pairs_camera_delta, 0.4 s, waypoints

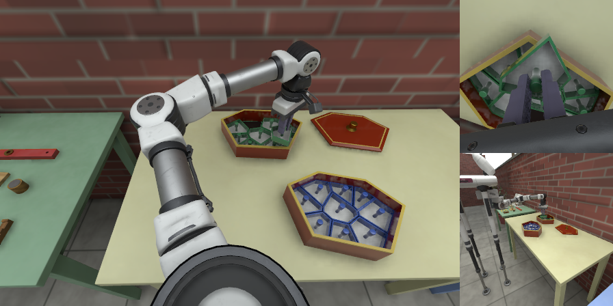R 173 -80 665, 0 65 76, -73 52 -44, 14. Base. Head 0 50. Camera 588, 0 -65 -76

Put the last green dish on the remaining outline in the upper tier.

position x=-26 y=-34 z=+28 rotation rx=+0.2 ry=-21.3 rz=-25.2 grip=-14 | base forward=+0 left=+0 turn_left=+0.0
